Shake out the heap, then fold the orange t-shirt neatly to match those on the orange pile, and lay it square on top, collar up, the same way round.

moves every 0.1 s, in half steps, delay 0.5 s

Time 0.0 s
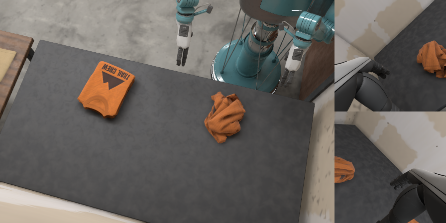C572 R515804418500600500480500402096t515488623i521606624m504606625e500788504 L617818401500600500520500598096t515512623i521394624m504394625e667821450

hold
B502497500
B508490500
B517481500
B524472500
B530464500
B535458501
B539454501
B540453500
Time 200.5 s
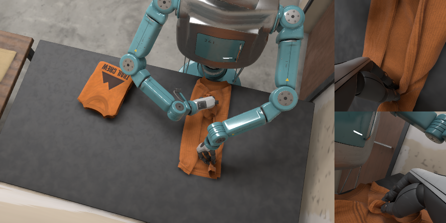C572 R549875392536583543592462497000t514537625i521549625m504547624e461836419 L546876320536575444579444476000t515463626i521447626m505447626e609809368

Ri499502500 Lt500503500m500499500
hold
Rt500501500 Lt500499500
Rt500501500
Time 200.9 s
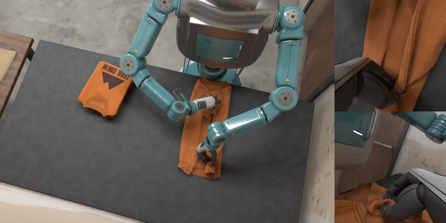C572 R549875392536583543592462497019t515530624i522563626m504564625e461836419 L546876320536575444579444476020t515469624i521436626m504434626e609809368

hold
hold
hold
R494494498 L492496504
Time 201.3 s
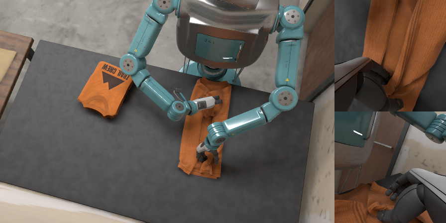C572 R549875392536583543592462497034t515522624i521571625m504571625e461836419 L546876320536574444579444476034t515478625i521429625m504429626e609809368

R488486495 L482490507
R479476491 L477478511
R473470488500500502500 L479470513500500502500
R467464488496504508500 L493464516505496510500
R461460490489508513500 L511458519513490521500
R456454491485510515500e449452507 L527448526515488525500
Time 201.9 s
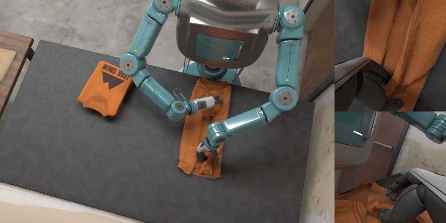C572 R548875392536583543592462497033t515523624i521571626m504571625e460835419 L545876321536575444579444476033t515477624i521429625m504429626e608809368

R452454491485510517500 L536444532514488527500
R454458493487508515500 L540448532515490523500
R460464494489506513500 L542456529513492519500e574486506
R468472494491504510500 L537466522509494515500
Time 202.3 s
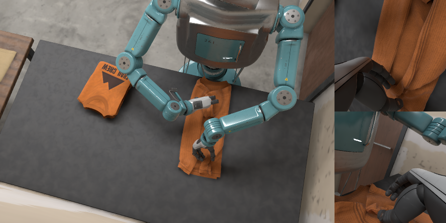C572 R542869390534584542593464497033t515523624i521571626m504571625e456832419 L541870323534576445581447476033t515477624i521429625m504429626e608807367

R476480497494504508500 L529474516507496510500
R488490499 L515488509
L506496502
hold
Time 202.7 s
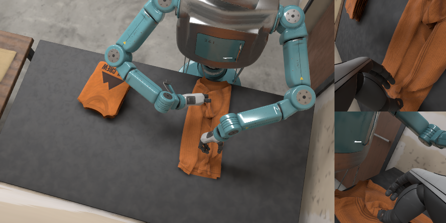C572 R532859388526592530596475493033t515523624i521571626m504571625e446822422 L548859330523587456591465479033t515477624i521429625m504429626e625805367

R500500500 L500500500
R504500500500500502500t500497500i500503500m500503500 Lt500503500i500498500m500498500
R520500497497500510500
R540502496497500518500m500502500 Lm500498500
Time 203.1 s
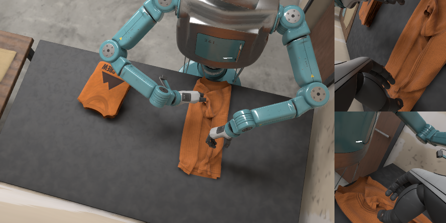C572 R527855387522595524598480491033t515523624i521571626m504571625e442818423 L554854334517591461594474480033t515477624i521429625m504429626e635803369

R548504497497502524500
R548508499496502526500
R542510499497500524500
R538512498497500524500
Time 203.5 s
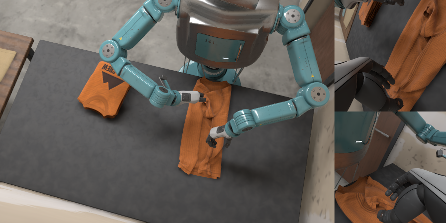C572 R527855387521595524598480491034t515522624i521571626m504572625e442818423 L554854334517591461594474480034t515478624i521429625m504429626e635803369

R534512498497502524500
R530514500497502524500
R526518500497502524500
R522520499497502524500
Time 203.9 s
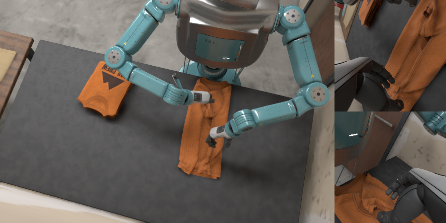C572 R536856386506597522600496491039t515520624i521574626m504574625e449815414 L554854334517591461594474480038t515480624i521427625m504427626e635803369

R516520501497500524500
R510522501497500524500e539484476
R506528502499500516500
R502534502500500506500
